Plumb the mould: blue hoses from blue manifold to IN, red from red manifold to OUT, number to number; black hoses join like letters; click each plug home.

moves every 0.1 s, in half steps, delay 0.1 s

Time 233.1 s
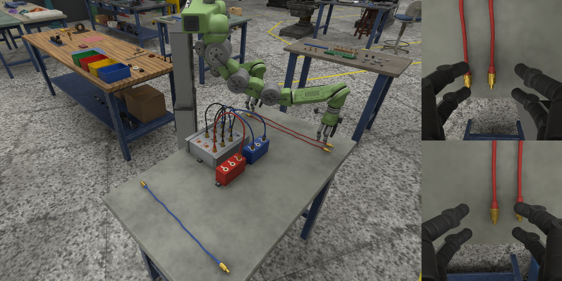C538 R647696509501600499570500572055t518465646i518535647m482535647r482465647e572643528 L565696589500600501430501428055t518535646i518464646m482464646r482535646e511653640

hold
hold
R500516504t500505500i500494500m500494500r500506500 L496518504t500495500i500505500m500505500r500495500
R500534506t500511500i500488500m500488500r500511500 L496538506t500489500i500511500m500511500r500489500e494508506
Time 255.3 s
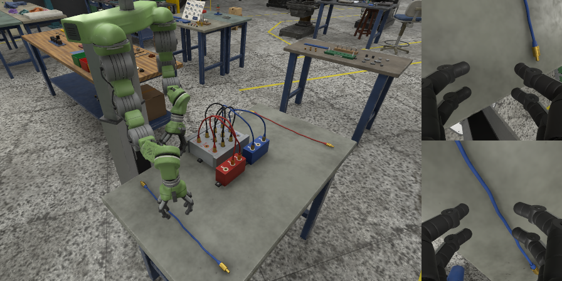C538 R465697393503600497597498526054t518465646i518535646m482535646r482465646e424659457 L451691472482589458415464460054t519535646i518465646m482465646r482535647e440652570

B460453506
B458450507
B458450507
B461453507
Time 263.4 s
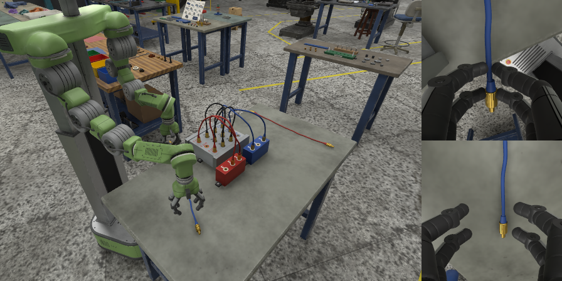C538 R478697399500600500596500530054t518465646i518535646m482535646r482465646e411645437 L447705504499600501405500469003t518507646i518488647m482487645r482512644e393651557

R527500520 L515496545
R515498511 L508496527
hold
R498498502
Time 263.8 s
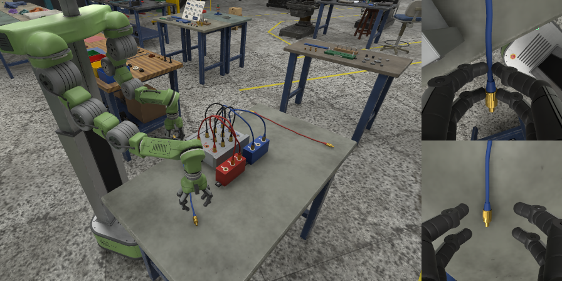C538 R484697403500600499596500530054t518465646i518535646m482535646r482465646e415643439 L451704513500600501405500470003t518507646i518488647m482487645r482512644e390651560

hold
hold
hold
L498500500
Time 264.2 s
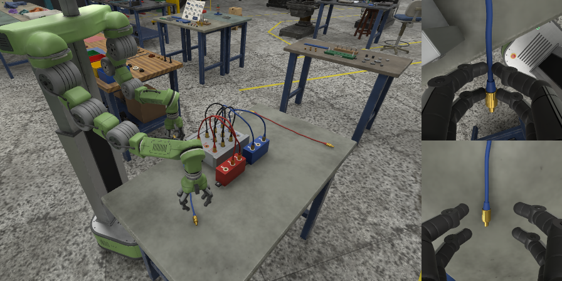C538 R484697404500600499596500530054t518465646i518535646m482535646r482465646e415643439 L451704513500600502405500470003t518507646i518488647m482487645r482512644e390651560

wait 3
R494516502500502500500t500505500i500495500m500495500r500505500
R488534501500506500500t500511500i500489500m500489500r500511500
R486550501500508500500t500512500i500488500m500488500r500512500
R488552499498508498500t500504500i500496500m500496500r500504500 L498500502500502500500
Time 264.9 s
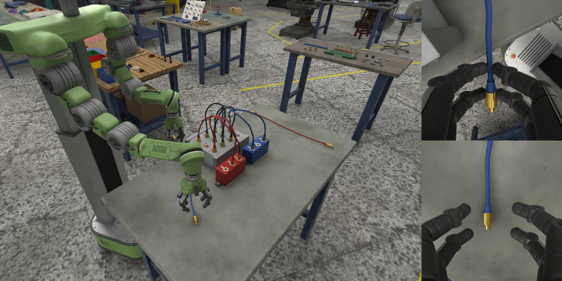C538 R483702403500600499596500527041t518472646i518529646m482529646r482471646e414646439 L450704513500600502405500470003t518507646i518488647m482487645r482512644e391651560

R492550501t500512497i500482495m500482495r500518495
R494542502t500502500i500499500m500498500r500502500
R498534502500502500500t500507499i500491498m500490498r500510498
R496528502t500522491i500471486m500471486r500529486
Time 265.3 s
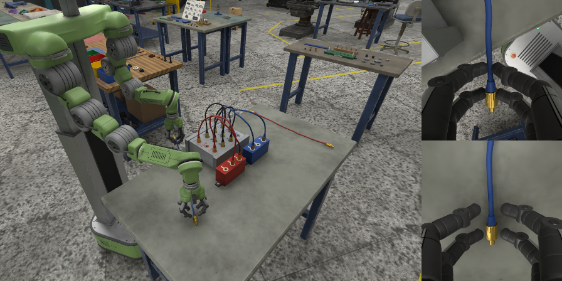C538 R482711403501600498597500524020t518481645i518517644m482517644r482483644e412648440 L450704513500600502404500471003t518507646i518488647m482487645r482512644e390651560

R498514502t500505498i500493498m500493498r500507498 L500498500
R498504502t500493503i500509504m500508503r500492503 Le502514498
Rt500488504i500516506m500510504r500491504
Ri500514505m500510504r500491504 Le500510500
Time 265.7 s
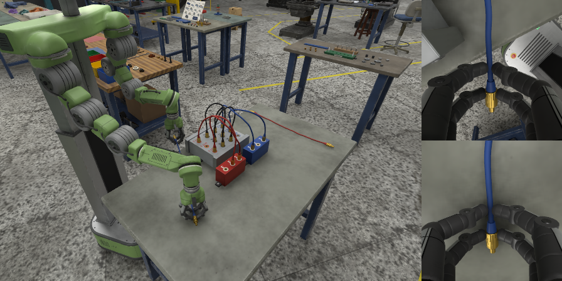C538 R481715403500600498597500523013t518484645i518514644m482517645r482483645e413649440 L451704513500600502404500471003t518507646i518488647m482487645r482512644e391652560

Rt500494502i500507502m500504501r500495502
hold
Rt500501501i500499501m500497500r500502501
Rt500504500i500496500m500494500r500505500
Rt500505500i500495500r500506500
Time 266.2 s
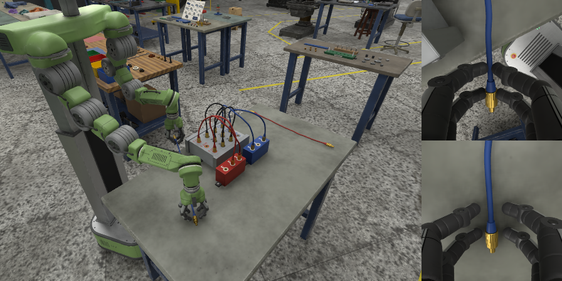C538 R482714403500600498597500524026t518479647i518520647m482522647r482479647e413649440 L451704513500600502404500471003t518507646i518488647m482487645r482512644e391652560

Rt500506500i500494500m500494500r500507500
Rt500505500i500495500m500494500r500506500
Rt500505500i500495500m500494500r500506500
Rt500506500i500495500m500499499r500501499
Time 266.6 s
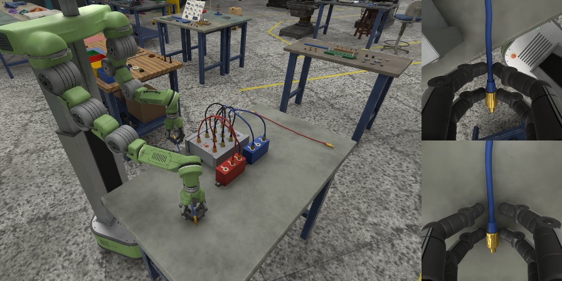C538 R481714403500600498597500523015t518485647i518515647m482516647r482484647e413649439 L450704513500600502404500471003t518507646i518488647m482487645r482512644e391652560

Rt500505500i500495500
Rt500505500i500495500
Rt500505500i500495500
Rt500506500i500494500
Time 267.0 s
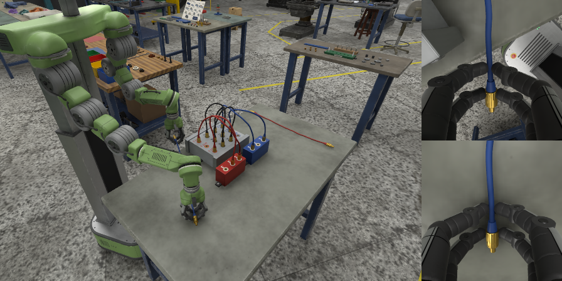C538 R482714403500600498597500524005t518490647i518511647m482516647r482484647e413648439 L450704513500600502404500471003t518507646i518488647m482487645r482512644e391652560

Rt500507499i500493499
Rt500504499i500492499
Rt500521489i500471484m500474488r500526488
Rt500537474i500452461m500453467r500547467
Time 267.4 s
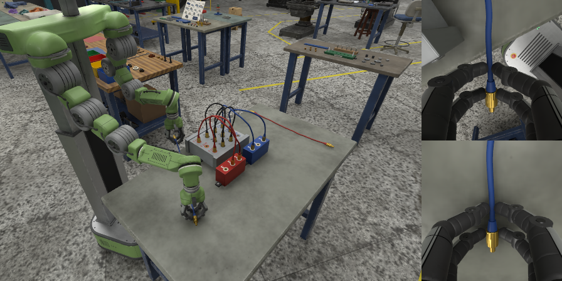C538 R482714403500600498597500524004t518491648i518511648m482516647r482484647e413648439 L450704513500600502404500471003t518507646i518488647m482487645r482512644e391652560

Rt500547458i500443437m500444445r500556445
R496504502t500546459m500445446r500554446
R496490502 L498496500
R498474504m500445447r500553447 L500490496
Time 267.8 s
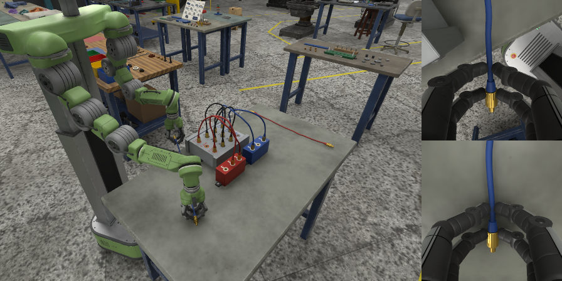C538 R482714403501600499597500523003t518492647i518510647m482514646r482488645e413648439 L451704513500600502404500471003t518507646i518488647m482487645r482512644e391652560

R504460506504506496500t500546461i500444439r500553448 L505470484494502498500
R509458513510516495500 L512448471488504495500
R519458521523530489500 L517430461479506491500
R528458530531542486500 L521422455473506488500
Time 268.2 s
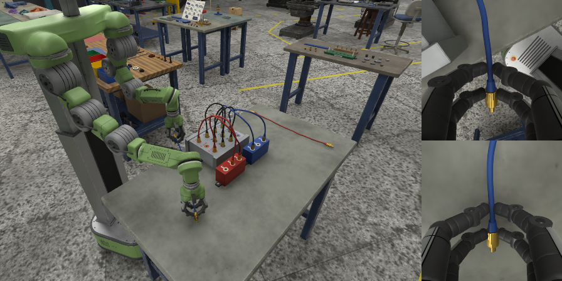C538 R483708404502600502598497518003t518491647i518509647m482514646r482488645e412647439 L452699510501600498404501472003t518507646i518488647m482487645r482512644e392650559

R530460530537550482500 L523422459469506488500
R528466530537550480500 L522428465469508490500
R522470530538550476500 L522434471469506490500
R518472529538550474500 L522440475468504492500
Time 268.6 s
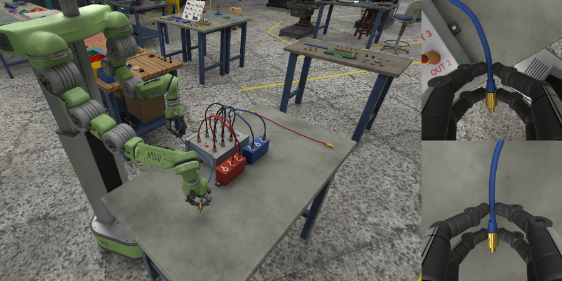C538 R489700411518596522598486484003t518491647i518509647m482514646r482488645e411644436 L457683500508597477403503477003t518507646i518488647m482487645r482512644e393648558

R514474529538548472500 L522442477468504492500
R510474529536548470500 L521442479470504492500
R504476528534546468500 L523444481472502492500
R500476528532546466500 L523448483472502494500
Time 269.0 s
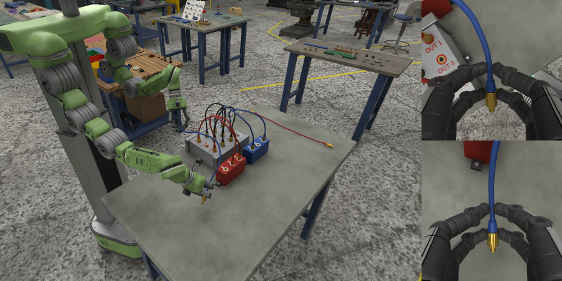C538 R494695417545582535581478446002t518491647i518509647m482514646r482488645e402652438 L462671495513589457402504479003t518507646i518488647m482487645r482512644e394647558

R494476528530546464500 L523450483472502494500
R490476529531546462500 L523450485474502496500
R484474529527544458500i500444440 L521450487474502496500
R480472529523544455500 L521450487474502496500
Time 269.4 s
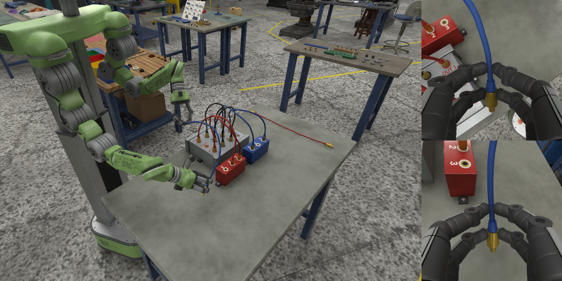C538 R494689422574560531553477418002t518491647i518509647m482514646r482488645e386664448 L468660490516579441402504479003t518507646i518488647m482487645r482512644e397647558

R472472530517544453500 L521452485476502496500
R468470532513544453500 L521454485478504499500
R462468534509544452500 L517458485478504501500
R458466533503542452500 L515460487480504501500
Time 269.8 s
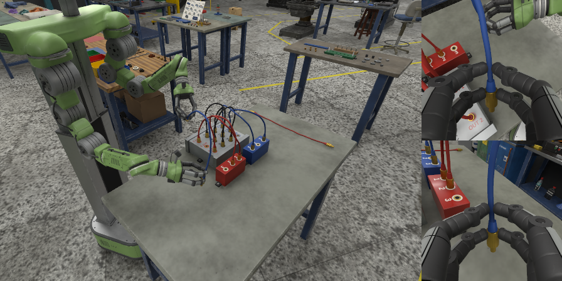C538 R490682428595529510517479404002t518491647i518509647m482514646r482488645e366672463 L472649487515567428402502481003t519507646i518488647m482487645r482512644e401646557

R452464533497540454500 L511462487482506501500
R448460533493540457500 L509464485484506501500
R444460532488540463500 L507468482484508501500
R442456532484538467500 L505468482486510501500
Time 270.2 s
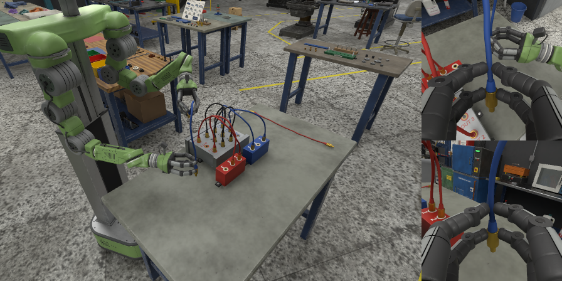C538 R481673433598498482482480404002t518491647i518509647m482514646r482488645e347675472 L475641483512557419401499484003t519507646i518488647m482487645r482512644e405644556

R438448536480540471500 L501470482486512501500
R435440538478540472500 L497470480488512503500
R429438539475542480500 L493472478490514503500
R427432539475542484500 L492470475490516503500
